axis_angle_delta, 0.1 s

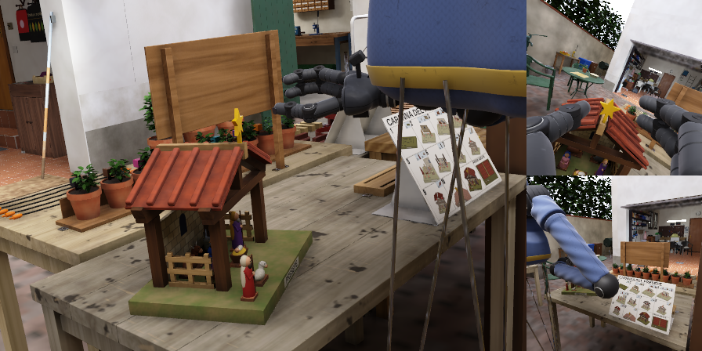R 479 2 388, 85 52 -1, 50 -81 32, 70, tips 0 -47 176, 15 46 176, -15 46 177. Base. Camera -355 817 554, 73 -64 -26, -67 -73 -9

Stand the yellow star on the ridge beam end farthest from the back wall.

done
